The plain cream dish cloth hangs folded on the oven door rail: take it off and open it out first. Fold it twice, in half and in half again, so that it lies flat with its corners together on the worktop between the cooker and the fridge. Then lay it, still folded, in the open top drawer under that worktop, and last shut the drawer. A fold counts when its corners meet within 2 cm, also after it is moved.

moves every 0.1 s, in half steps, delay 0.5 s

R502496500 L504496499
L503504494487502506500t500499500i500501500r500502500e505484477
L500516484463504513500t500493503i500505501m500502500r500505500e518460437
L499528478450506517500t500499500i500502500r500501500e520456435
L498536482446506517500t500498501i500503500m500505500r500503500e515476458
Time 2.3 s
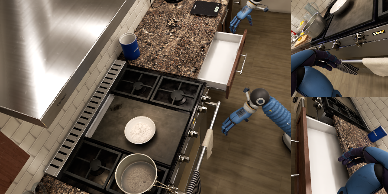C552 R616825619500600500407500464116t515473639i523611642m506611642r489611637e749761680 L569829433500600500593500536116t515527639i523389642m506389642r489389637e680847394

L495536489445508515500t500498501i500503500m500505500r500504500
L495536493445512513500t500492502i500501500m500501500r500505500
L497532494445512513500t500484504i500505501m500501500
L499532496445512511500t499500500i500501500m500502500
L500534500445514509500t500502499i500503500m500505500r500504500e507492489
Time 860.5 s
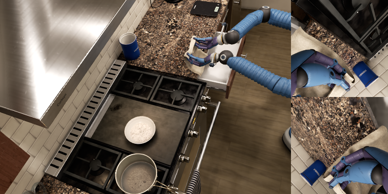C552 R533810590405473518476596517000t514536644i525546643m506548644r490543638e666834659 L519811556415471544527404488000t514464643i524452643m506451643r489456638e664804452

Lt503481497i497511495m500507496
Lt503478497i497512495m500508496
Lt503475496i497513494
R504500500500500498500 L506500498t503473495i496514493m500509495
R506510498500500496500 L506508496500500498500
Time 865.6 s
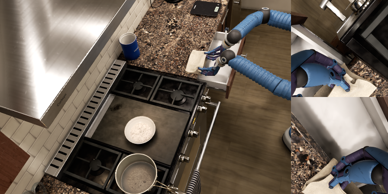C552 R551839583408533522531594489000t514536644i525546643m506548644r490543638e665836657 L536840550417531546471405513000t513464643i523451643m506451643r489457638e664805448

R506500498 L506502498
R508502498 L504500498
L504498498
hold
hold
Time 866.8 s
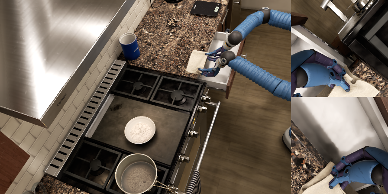C552 R553842583409534522532594489000t514536644i525546643m506548644r490543638e666836658 L537842550417532546470405513000t513464643i523451643m506451643r489457638e664806447

R500488500t501494500i500505499m500504499r500505500 L502490500t500506501i500496500m500495500r500495500
R500490500t500492500i500506500m500506500r500506500 L504490500t500507500i500494500m500494500r500494500
R500492498t499491501i500508501m500508501r500508500 Lt500507500i500493500m500494500r500493500
Ri500505501 L502494500t500504500
L502494500i500498500
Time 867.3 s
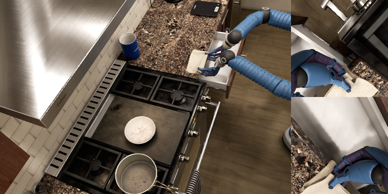C552 R552840583409534522532594489001t514534644i523550642m506550642r490550638e666836658 L536841550417532546470405513003t515467644i523449642m506449642r489449637e664805448

Rt500499500
hold
R506498498 L508496496
R510500496 L514500493
R514502493 L516502493
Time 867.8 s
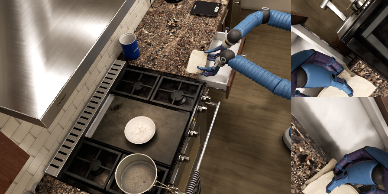C552 R552839583409534522532594489019t515525645i523559642m506559642r490559638e665836657 L536840550417532546470405513020t515476644i523441642m506441642r489440637e664805449

R516502493t500499500i500501500m500501500r500501500 L516502491m500499500r500499500
R516504493 L518504491t500501500i500499500
R518506491 L522506491
R520508491t500498500i500501500m500502500r500501500 L522506491t500502500i500498500m500498500r500499500
R522506491t500499500m500501500 L522506491t500501500i500499500m500499500
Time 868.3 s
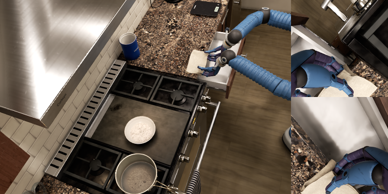C552 R553840583409534522532594489021t515523645i523559642m506559642r490560638e665836657 L537840550417532546470405513021t515477644i523440642m506441642r489440637e664805447

R524504491t500497500i500503500m500502500r500502500 L524504491t500503500i500498500m500497500r500498500
R526500489t500499500i500501500m500501500r500501500 L527500487t500501500i500499500m500499500r500499500
R525496487t500497500i500503500m500503500r500503500 L529496487t500503500i500497500m500497500r500497500e499494486
R527496487 L530496489i500498500e501494486
R522496491 L522494489e498502496
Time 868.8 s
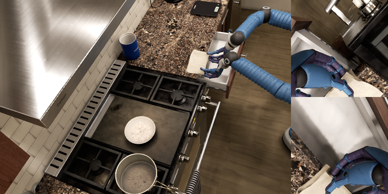C552 R557842581409534522532594489024t515522645i523561642m506561642r490561638e667836659 L542843548417532546471405513024t515478644i523439642m506439642r489438637e664805441

L512496495
hold
hold
hold
L504494498
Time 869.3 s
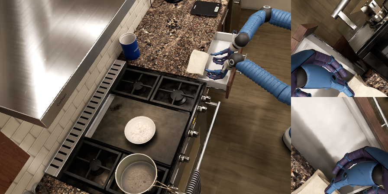C552 R563843578409534522532594489030t514519645i523564642m506564642r490565638e669835660 L548844545417532546471405513031t515481644i523436642m506436642r489435637e664803433

hold
hold
hold
hold
R500498494500500502500t500499500i500501500m500501500r500501500 L508492490500502500500
R498500490500498504500t500498500i500502500m500502500r500502500 L511486481500504500500
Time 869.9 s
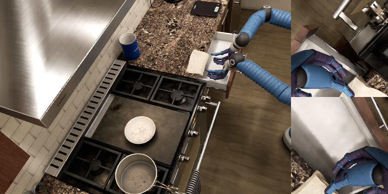C552 R563843578409534522532594489031t514519645i523564642m506564642r490565638e669835660 L549844545417532546470405513031t515481644i523436642m506436642r489435637e664803432

R497502488500498506500t500494500i500505500m500505500r500505500 L513484477502506500500
R497500488502500506500t500498500i500501500m500502500r500502500 L515486479502506500500
R497500488502500506500t501496500i500503500m500504500r500504500 L515488479502506498500
R498502490500500506500m500502500r500502500 L513488477502506498500
R498502490500498506500t500495499i500506500m500505500r500505500 L513488479502506500500
R496502490502498506500t500498500i500502500m500501500r500501500 L513486479502506500500
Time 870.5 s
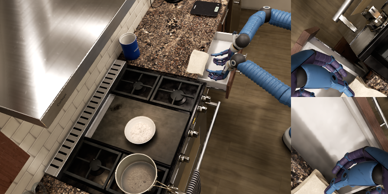C552 R563844577408533522531594489033t514518645i523565642m506565642r490566638e668836660 L550843543418532547471405513031t515481644i523436642m506436642r489435637e665803429

R495500488502500508500t500496500i500504500m500504500r500504500 L513486479502506500500
R497502488500500506500t500498500i500501500m500501500r500502500 L513486477502506500500
R497502488500498506500t500495499i500505500m500505500r500505500 L513486477502506500500
R496500490500498506500t500498500i500502500m500502500r500502500 L513486481502506500500
R496500490502500506500t500495499i500505500m500505500r500504500 L511488481502506498500
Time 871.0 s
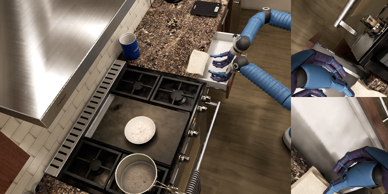C552 R561845574406527521526596490046t515511644i523572642m506572642r489573638e667837659 L553840537421532553470405513031t515481644i523436642m506436642r489435637e666803421

R494502490502500506500t500498500i500501500m500501500r500501500 L509490484502506498500
R481504487t500496499i500504500m500504500r500504500 L508492490
R469504481t500498500i500502500m500502500r500502500 L506494492
R463504480t500495499i500505500m500505500r500505500e473516471 L504494496
R461504482t500499500i500501500m500501500r500502500
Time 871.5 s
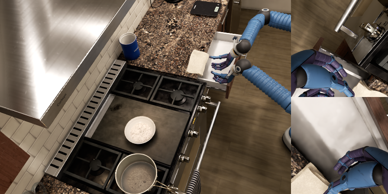C552 R559846571405522521520598491055t515506644i523576642m506576643r489577638e667839658 L556837532425531558471405513031t515481644i523436642m506436642r489435637e667804413

R463504486t500496499i500504500m500504500r500504500 L504494500
R465504490t500494499i500506500m500506500r500506500
R470502495t500493499i500508500m500508500r500508500
R476502503t500495499
R478502509
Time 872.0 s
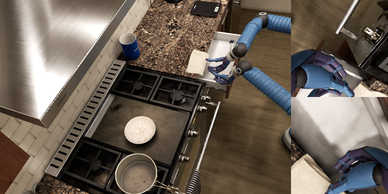C552 R552849567404520521518598492066t515501643i523582642m506582643r489582638e662843653 L557837530426532559470405513031t515481644i523436642m506436642r489435637e668804410

R482502509
R490504504
R496504500
R500504498
R502504498
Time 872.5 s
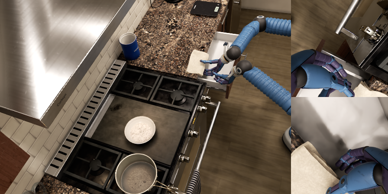C552 R543851566404520521518598492081t515494642i523590642m506590643r489591638e657845648 L557836530426532559470405513031t515481644i523436642m506436642r489435637e668804410

R504506500 L504496498
R504506500
hold
Rt501503501
Rt501504501
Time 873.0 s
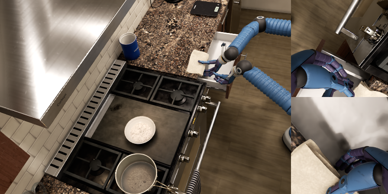C552 R540853567404520521518598492081t515493642i523590642m506590643r489591638e657846647 L557836530426532559470405513031t515481644i523436642m506436642r489435637e668804410

Rt502505501
Rt502506502
R502502498t502507502
R502506498t501507502
R502508500t501508502
R502510500t501509502
R502512500t502511502
R502514500t502513503
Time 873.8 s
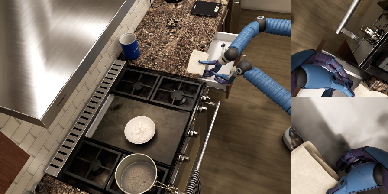C552 R540854567404520521518598492085t515490641i523590642m506590643r489591638e658846647 L558837530426532559470405513031t515481644i523436642m506436642r489435637e668804410

Rt502515503
Rt502517504
Rt502518504
Rt502520504
Rt503521504
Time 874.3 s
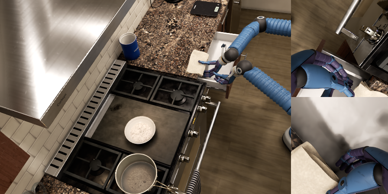C552 R540855567404519521518598492088t515487640i523590642m506590643r489591638e658846647 L558836530426531559470405513031t515481644i523436642m506436642r489435637e668804410

R502506498t503523505
R502500498
R502496500t503521504
R504494500t502519503
R504492500
R504490498
R504494498t502510502
Rt501506501
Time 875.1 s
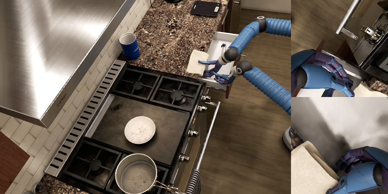C552 R540854567404520521518598492084t515491641i523590642m506590643r489591638e657846647 L558837530426532559470405513031t515481644i523436642m506436642r489435637e668804410

Rt501503501
Rt501501500
Rt501500500
Rt500499500
Rt500498500
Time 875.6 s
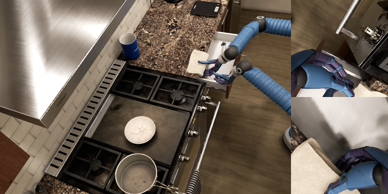C552 R540851567404520521519598492073t516502643i523590642m506590643r489591638e657846647 L558837530426532559470405513031t515481644i523436642m506436642r489435637e668804410

Rt500497500
Rt500497500
Rt500497499
Rt499497499
Rt499497499
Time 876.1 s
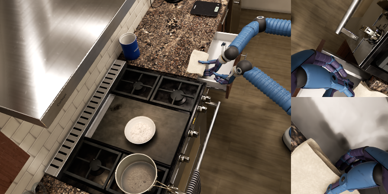C552 R540852567404520521518598492076t516499643i523590642m506590643r489591638e657846647 L558836530426532559470405513031t515481644i523436642m506436642r489435637e668804410

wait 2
R502492500t500497500i500503500m500502500r500502500
R504488498500500498500t500498500i500502500
R508484496496500490500t500497501i500503500m500503500r500503500
R510482496491500480500t500499500i500501500m500501500r500501500
R510480496487500473500
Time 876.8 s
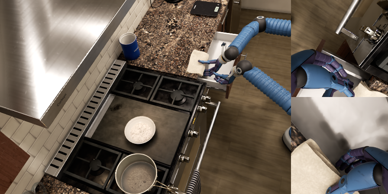C552 R540852567404520521518598492081t515494642i523590642m506590643r489591638e657846647 L558836530426531559470405513031t515481644i523436642m506436642r489435637e668804410

R512480495485500469500t500501499i500499500r500499500
R512482495484500467500t500504501i500498500m500499499
R508482496484500465500t500501500i500499500
R506488496486500465500t500502501i500499500m500499500r500499500
R504490498487500471500t500505501i500497500m500498500
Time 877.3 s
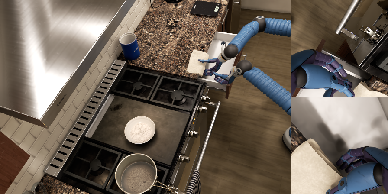C552 R541850567406528520526596489087t515490642i523593642m506593643r489594638e656845646 L558836530426532559470405513031t515481644i523436642m506436642r489435637e668804410

R504496498491500482500t500499500i500499500m500499500
R504500500t500502501i500498500m500499500
R504504500t500497499i500501500m500501501
R504506500
R502506498m500501500
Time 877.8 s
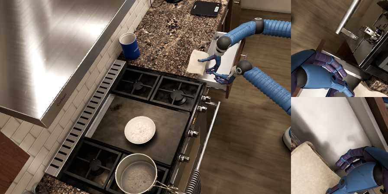C552 R544848566420558514554581476084t515492642i523591642m506592642r489593638e650843640 L558836530426532559470405513031t515481644i523436642m506436642r489435637e668804410

R502506498t500499499
hold
hold
hold
R502500500
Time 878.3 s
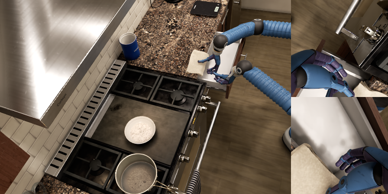C552 R545850566424565511560575473083t515493642i523590642m506591643r489592638e649844639 L558836530426532559470405513031t515481644i523436642m506436642r489435637e668804410

R502502500
R502502500
R504502498
hold
hold
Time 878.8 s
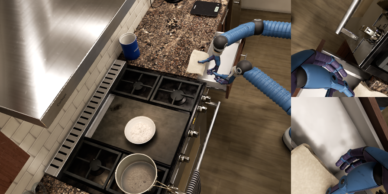C552 R545852565424564511560575473084t515492641i523590642m506592642r489592638e650844639 L558836530426532559470405513031t515481644i523436642m506436642r489435637e668804410

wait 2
R502496500
R502498500
R498498500
R496498500
R494496502
R492496504t501502501
R492498504
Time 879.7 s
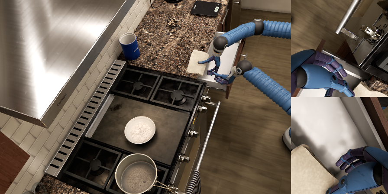C552 R545853565424564511560575473085t515491641i523590642m506592642r489592638e650845639 L558836530426532559470405513031t515481644i523436642m506436642r489435637e668804410

R494496502
hold
R500498500
hold
hold
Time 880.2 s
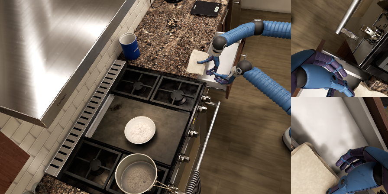C552 R543853566424564511560575473085t515491641i523590642m506592642r489592638e650845639 L558836530426532559470405513031t515481644i523436642m506436642r489435637e668804410

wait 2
R504496498
R508496496
R508498496
R508498496
R510496496
R510496496
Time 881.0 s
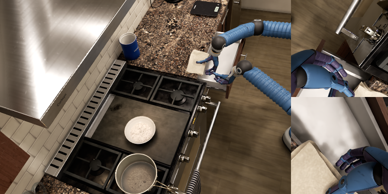C552 R542853567424564511560575473084t515492641i523590642m506592642r489592638e649845639 L558836530426532559470405513031t515481644i523436642m506436642r489435637e668804410

R508496496
R508496496t500503501
hold
R504496498
Rt499503500
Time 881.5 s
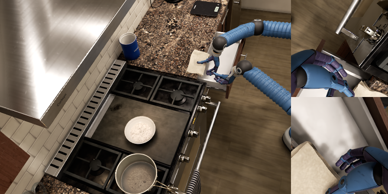C552 R543853566424564511560575473085t515491641i523590642m506592642r489592638e650845639 L558836530426532559470405513031t515481644i523436642m506436642r489435637e668804410

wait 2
R502498498t500504501
R502500498
R502502498
R502504498
hold
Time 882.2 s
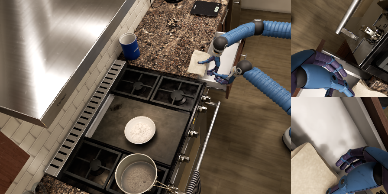C552 R545853565424564511560575473085t515491641i523590642m506592642r489592638e650845639 L558836530426532559470405513031t515481644i523436642m506436642r489435637e668804410

hold
Rt501505502
R500502500t501506502
R496502500
R494502502
R494502502500500498500
R494502502t501506502
R492502502
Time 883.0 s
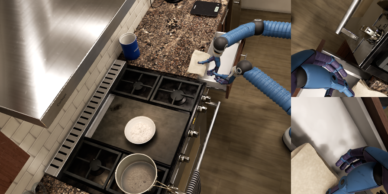C552 R545854565424564511560576473086t515490641i523590642m506592642r489592638e650845639 L558837530426532559470405513031t515481644i523436642m506436642r489435637e668804410

hold
Rt502507501
hold
hold
Rt503507502
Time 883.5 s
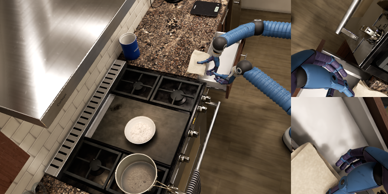C552 R543854566424564512560576473085t514491641i523590642m506592642r489592638e650845639 L558836530426532559470405513031t515481644i523436642m506436642r489435637e668804410

R498504500
R496504502
R492504504
R492504504
R492504502
R492506502
R494506502
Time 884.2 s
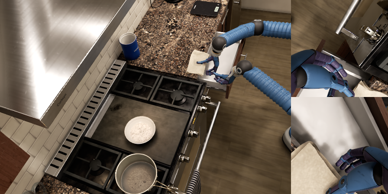C552 R543853566424564512560576473084t515491641i523590642m506592642r489592638e649845639 L558836530426531559470405513031t515481644i523436642m506436642r489435637e668804410

R496504502
hold
hold
hold
R496506502
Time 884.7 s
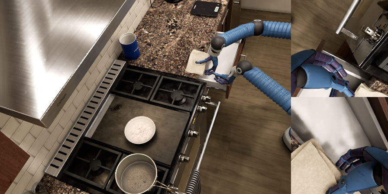C552 R541853567424564512560576473084t515492641i523590642m506592642r489592638e649845638 L558836530426532559470405513031t515481644i523436642m506436642r489435637e668804410

R492506502
R490504502
R490504504
R490506504
R492506502
R494504502
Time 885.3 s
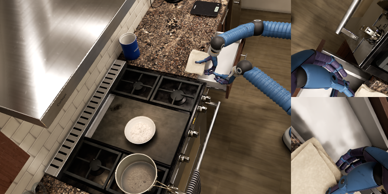C552 R540853567424564512560576473084t515492641i523590642m506592642r489592638e649845638 L558836530426531559470405513031t515481644i523436642m506436642r489435637e668804410

hold
hold
hold
R496506502
R492506502t501506502
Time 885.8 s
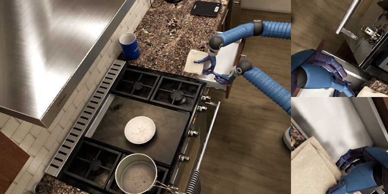C552 R538853568424564512560576474084t515492641i523590642m506592642r489592638e648845637 L558836530426531559470405513031t515481644i523436642m506436642r489435637e668804410

R490504504
R490504504
R490504504
R490504504
R490504504
R490504504
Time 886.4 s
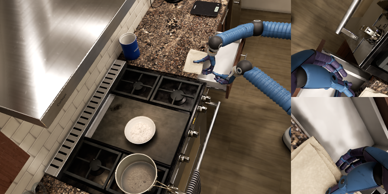C552 R537853569424564512560576473084t515492641i523590642m506592642r489592638e648845637 L558836530426531559470405513031t515481644i523436642m506436642r489435637e668804410

R490504506
R490504504
R494504502t502507502
hold
hold
